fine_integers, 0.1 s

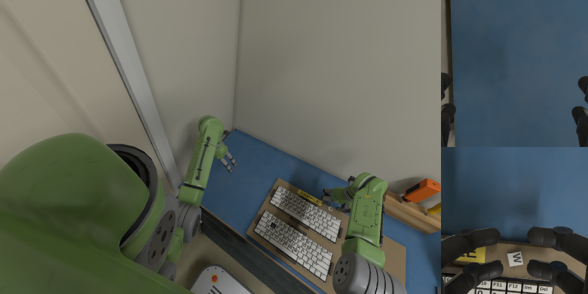R 651 -183 35, 22 3 -98, 11 -99 -1, 24, tips 18 -20 131, 18 20 131, -18 20 131, -18 -19 131. L 490 332 134, 21 0 -98, 0 -100 0, 126, tips 18 74 147, 18 -74 147, -18 -74 147, -18 74 147. Base. Camera 99 45 787, 53 38 -76, 58 -81 0
65098,-18328,3501,-30994,-1632,-3478,2366,1842,-1990,13068,1842,1975,13071,-1842,1972,13067,-1842,-1948,13093,48980,33176,13366,-31241,-8,-3255,12610,1842,7400,14658,1842,-7404,14655,-1842,-7404,14655,-1842,7407,14654,0,0,0

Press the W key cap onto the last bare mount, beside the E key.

64990,-18246,3539,-31000,-1617,-3575,2361,1842,-1973,13115,1842,1984,13064,-1842,2015,13088,-1842,-1956,13098,48886,33194,13393,-31238,-9,-3253,12610,1842,7401,14657,1842,-7409,14653,-1842,-7409,14653,-1842,7409,14653,-10,1,1
